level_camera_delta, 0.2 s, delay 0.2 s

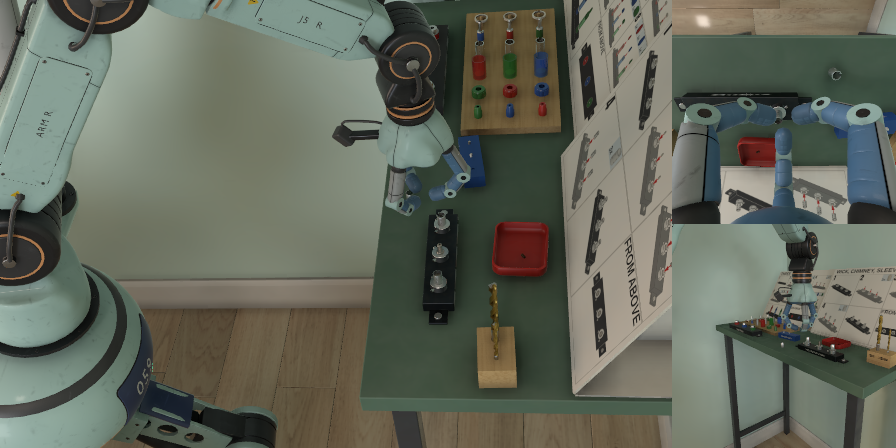R -20 890 929, 0 100 1, 60 -1 80, 18, tips 0 -17 132, 15 8 133, -15 8 133. Camera 958, -11 70 71, 99 15 0

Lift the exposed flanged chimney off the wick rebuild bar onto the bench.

R515515442499500500501t500500500i500500500m500500500
